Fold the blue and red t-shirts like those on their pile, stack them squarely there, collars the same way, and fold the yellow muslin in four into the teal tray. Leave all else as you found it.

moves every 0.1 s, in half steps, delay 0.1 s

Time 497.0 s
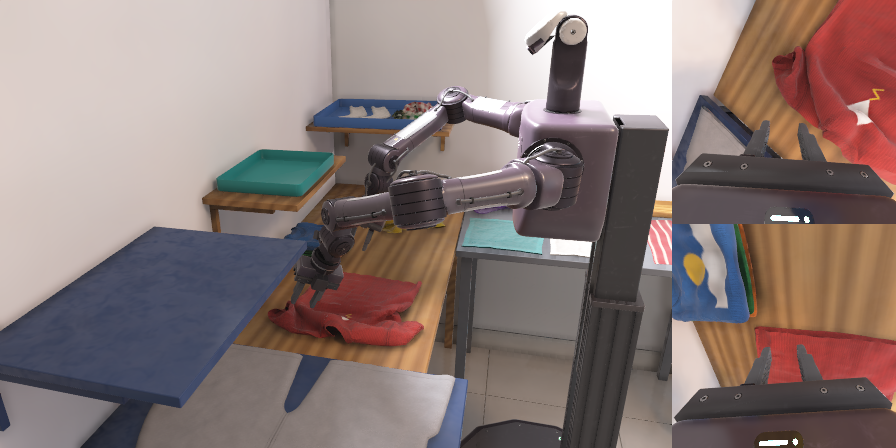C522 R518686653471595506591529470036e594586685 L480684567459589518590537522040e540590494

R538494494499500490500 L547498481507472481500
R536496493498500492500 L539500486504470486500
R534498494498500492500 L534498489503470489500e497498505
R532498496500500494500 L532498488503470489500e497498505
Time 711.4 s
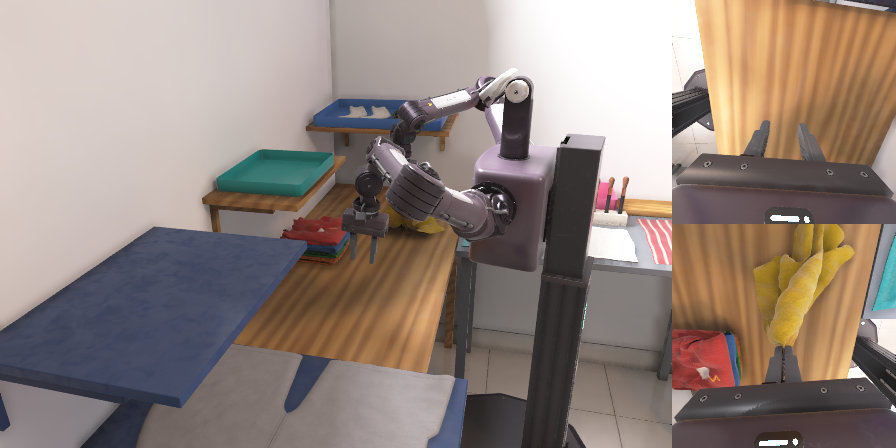C522 R552665703492600503597508476002e628586723 L518666588492600503405492530040e541594515

R505474488501508502500e505478484
R502482492501506502500e502484487
Re501492493
R504496498
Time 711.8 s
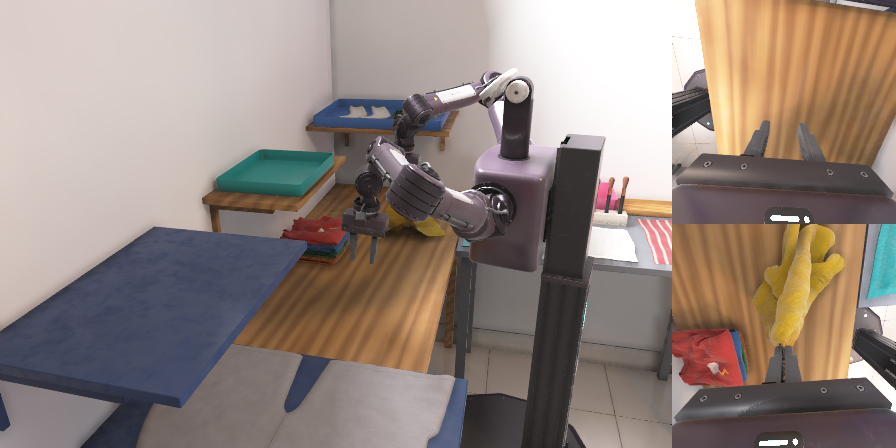C522 R553659700491599504595510470002e631582720 L518666588492600503405492530040e541594515

hold
hold
R503500501
hold
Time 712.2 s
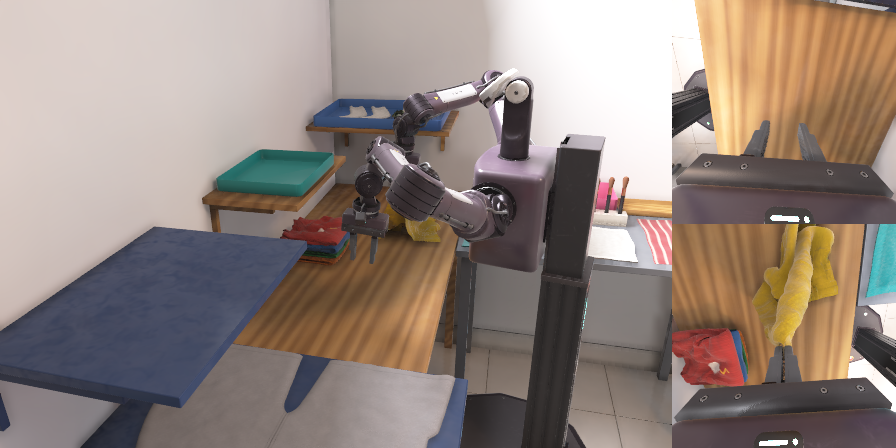C522 R553659700491599503595510470002e631581720 L518666588492600503405492530040e541594515

hold
R503502501
hold
hold
